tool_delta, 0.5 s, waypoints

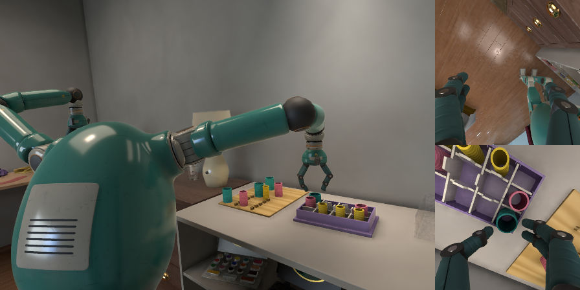R 353 304 956, -2 100 0, -98 -2 17, 47, tips 0 -33 145, 12 32 147, -12 32 146. L -641 104 1173, 0 100 0, 99 0 -17, 126, tips 0 75 145, 12 -74 147, -12 -74 147. Base. Camera 404, -1 12 99, 100 7 0

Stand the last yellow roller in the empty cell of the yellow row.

R440584499500500491490t500507500i500494500m500494500 L500500500 B500500500
